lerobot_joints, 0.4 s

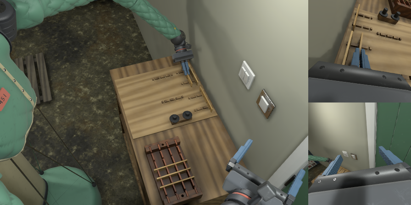R joints 44 33 -3 104 -100 66 -25, 879 -304 691, 65 75 -12, 76 -65 7, 110. L joints 72 53 -121 59 1 54 -124, 820 519 43, 23 -79 -57, -96 -29 0, 4. Torso joints 890. Camera 612 -566 1285, 1 58 -81, 100 -2 0
{"right_j1.pos": 44.4, "right_j2.pos": 32.5, "right_j3.pos": -3.2, "right_j4.pos": 103.9, "right_j5.pos": -99.6, "right_j6.pos": 65.7, "right_j7.pos": -24.8, "right_grip.pos": 100, "left_j1.pos": 72.0, "left_j2.pos": 53.1, "left_j3.pos": -121.3, "left_j4.pos": 58.6, "left_j5.pos": 1.0, "left_j6.pos": 54.0, "left_j7.pos": -123.8, "left_grip.pos": 4, "t1.pos": 889.7}

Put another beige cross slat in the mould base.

{"right_j1.pos": 44.4, "right_j2.pos": 32.6, "right_j3.pos": -3.2, "right_j4.pos": 104.0, "right_j5.pos": -99.5, "right_j6.pos": 65.7, "right_j7.pos": -24.7, "right_grip.pos": 100, "left_j1.pos": 80.0, "left_j2.pos": 58.3, "left_j3.pos": -124.4, "left_j4.pos": 70.0, "left_j5.pos": -1.3, "left_j6.pos": 47.4, "left_j7.pos": -118.4, "left_grip.pos": 0, "t1.pos": 889.3}
